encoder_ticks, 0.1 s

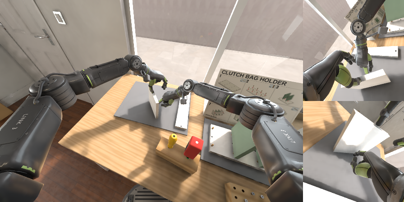R joints 72 28 -90 61 109 -47 -51, 583 -105 31, 0 0 -100, 34 94 0, 0, tips 33 78 94, 30 114 119, 5 41 64, -10 38 59, -22 38 55. L joints 85 17 -88 67 100 -48 -20, 592 -38 178, 2 -10 -99, -43 90 -10, 55, tips 15 -13 124, 24 -82 125, 6 -82 125, -10 -40 67, -22 -39 60. Torso joints 439. Base. Head 0 47. Camera 104 -1 607, 68 0 -74, 0 -100 0
2868,2367,1021,2743,3287,1511,1473,0,33,78,94,30,114,119,5,41,64,-10,38,59,-22,38,55,3016,2241,1047,2808,3187,1504,1817,55,15,-13,124,24,-82,125,6,-82,125,-10,-40,67,-22,-39,60,439,0,0,2048,2049,2585

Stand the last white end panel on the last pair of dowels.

2868,2368,1022,2741,3288,1509,1471,0,33,78,94,29,110,121,5,40,65,-10,38,59,-22,38,55,3017,2230,1046,2795,3185,1499,1817,57,15,-10,125,24,-83,125,6,-83,125,-10,-40,67,-21,-39,60,439,0,0,2048,2047,2584
